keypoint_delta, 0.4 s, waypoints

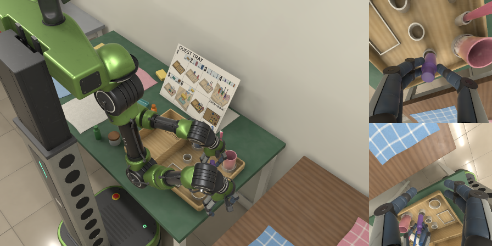R 132 1130 663, 0 100 0, -94 0 -33, 54, tips 0 -36 146, 12 35 146, -12 35 146. L 125 1213 917, 0 100 0, 97 0 25, 21, tips 0 19 145, 12 -20 146, -12 -19 146. Base. Camera 1312, 0 72 69, 100 0 0

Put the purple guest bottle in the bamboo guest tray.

R499500501501499499501499499t500500500i500500500m500500500 L500502500487500496514501503t500490496i500509497m500508497 B500500500
